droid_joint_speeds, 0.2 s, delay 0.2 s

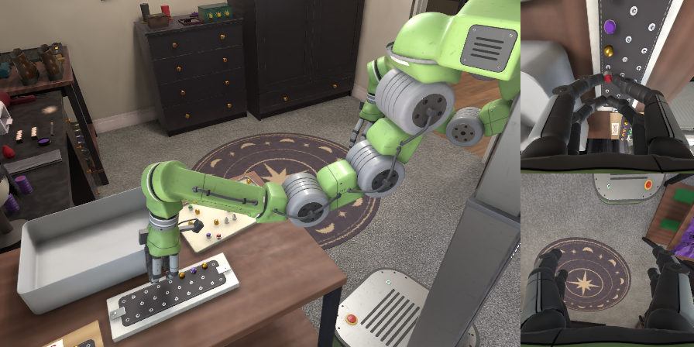R joints -11 -52 90 80 105 165 26, 362 -141 62, 0 0 -100, 0 100 0, 126, tips 18 -74 147, 18 74 147, -18 74 147, -18 -74 147. L joints 62 20 38 59 130 129 57, 338 707 62, 6 25 -97, -97 23 0, 9, tips 18 13 146, 18 -12 146, -18 -7 144, -18 6 145. Torso joints 627. Base. Camera -209 836 705, 63 -51 -59, -65 -76 -4

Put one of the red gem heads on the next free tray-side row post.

[0.00, 0.01, -0.02, 0.01, 0.01, -0.01, 0.00, 0.00, 0.000, 0.000, 0.000, 0.000, 0.000, 0.000, 0.000, 0.000, 0.000, 0.000, 0.000, 0.000, 0.00, -0.03, -0.02, -0.03, 0.07, -0.11, 0.08, 1.00, 0.000, 0.000, 0.000, 0.000, 0.000, 0.000, 0.000, 0.000, 0.000, 0.000, 0.000, 0.000, 0.003, 0.000, 0.000, 0.00]
